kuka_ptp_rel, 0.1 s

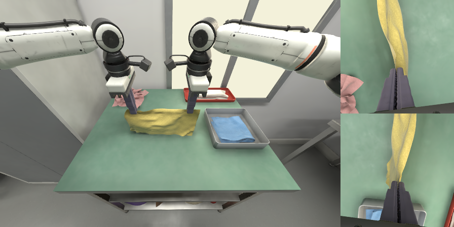R joints 104 23 -91 87 98 -93 -27, 505 -81 151, 9 0 -100, 100 1 9, 2. L joints 110 33 -99 93 102 -89 -31, 501 150 150, 9 0 -100, -100 -1 -9, 2. Torso joints 302. Base. Head 0 43. Camera 153 0 456, 73 0 -68, 0 -100 0

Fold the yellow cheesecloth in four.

R: PTP_REL {A1 0.51, A2 -0.13, A3 -0.32, A4 -1.70, A5 -0.28, A6 0.34, A7 -1.34}
R: GRIP(4.0)
L: PTP_REL {A1 -0.05, A2 -1.42, A3 0.28, A4 -2.59, A5 -0.39, A6 -0.03, A7 -1.40}
L: GRIP(4.7)
